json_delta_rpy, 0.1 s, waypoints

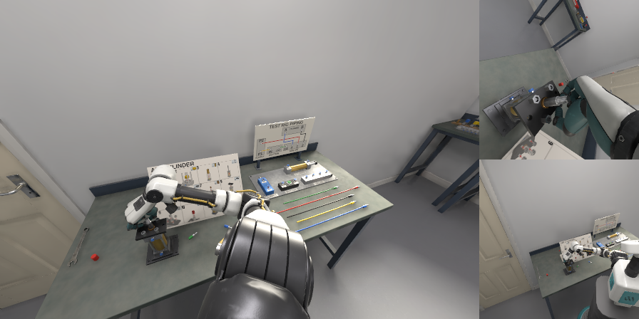R 451 -338 1021, 22 -14 -97, 56 83 1, 4, tips 15 33 107, 18 59 107, 7 45 63, -10 42 56, -22 42 51. Base. Head -74 35. Camera 15 -91 1564, 22 -79 -57, -96 -27 0

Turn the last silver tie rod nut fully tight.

{"arm": {"position": {"x": -0.1, "y": 0.4, "z": -0.4}, "rotation": {"roll": -0.2, "pitch": 0.0, "yaw": 0.2}, "grip": 0.09, "thumb": {"thumb_x": 0.3, "thumb_y": -3.8, "thumb_z": 0.7}, "index": {"index_x": 0.0, "index_y": 3.0, "index_z": 0.0}, "middle": {"middle_x": 0.0, "middle_y": 0.0, "middle_z": -0.1}, "ring": {"ring_x": -0.1, "ring_y": 0.1, "ring_z": -0.3}, "little": {"little_x": 0.7, "little_y": -0.9, "little_z": 0.0}}, "base": {"forward": -0.2, "left": 0.3, "turn_left": 0.0}, "head": {"pan": 1.0, "tilt": 0.4}}
